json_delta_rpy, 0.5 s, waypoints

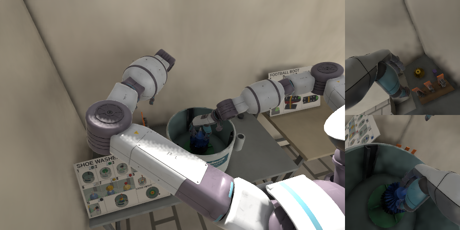R 652 152 201, 1 -1 -100, 70 72 0, 43, tips 21 24 153, 34 88 154, 8 88 155. L 778 428 406, -1 1 -100, -2 -100 -1, 62, tips 22 -16 154, 34 -99 155, 9 -99 155. Base. Camera -14 474 1021, 72 -18 -67, -27 -96 -3

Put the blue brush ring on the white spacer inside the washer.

{"right": {"position": {"x": -0.5, "y": 0.1, "z": 38.5}, "rotation": {"roll": 0.0, "pitch": -0.2, "yaw": 0.1}, "grip": 0.49, "thumb": {"thumb_x": 0.0, "thumb_y": -7.3, "thumb_z": -0.5}, "index": {"index_x": 0.0, "index_y": 9.1, "index_z": 0.0}, "middle": {"middle_x": 0.2, "middle_y": 10.2, "middle_z": -1.0}}, "left": {"position": {"x": -1.1, "y": 0.5, "z": 1.1}, "thumb": {"thumb_x": 0.1, "thumb_y": -0.8, "thumb_z": 0.0}, "index": {"index_x": 0.0, "index_y": -0.5, "index_z": 0.0}}, "base": {"forward": 0.2, "left": 0.3, "turn_left": 0.0}}
